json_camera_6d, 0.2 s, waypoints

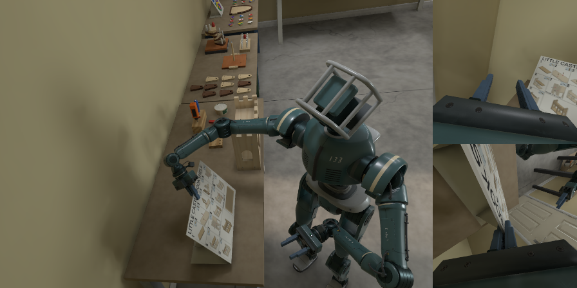R -91 246 1383, 54 83 14, 76 -41 -50, 3. L 283 418 1183, -91 36 -23, -41 -58 71, 50. Base. Camera 1386, -17 -71 -68
{"right": {"position": [-0.091, 0.246, 1.383], "rotation": [0.356, -0.379, 0.854, 0.764, -0.408, -0.499], "gripper": 0.003}, "left": {"position": [0.283, 0.418, 1.183], "rotation": [-0.117, -0.733, -0.670, -0.407, -0.580, 0.706], "gripper": 0.050}, "base": [0.000, 0.000, 0.000]}

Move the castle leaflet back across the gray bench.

{"right": {"position": [-0.107, 0.244, 1.389], "rotation": [0.359, -0.380, 0.853, 0.765, -0.404, -0.502], "gripper": 0.000}, "left": {"position": [0.283, 0.418, 1.183], "rotation": [-0.117, -0.733, -0.670, -0.407, -0.580, 0.705], "gripper": 0.050}, "base": [0.000, 0.000, 0.000]}
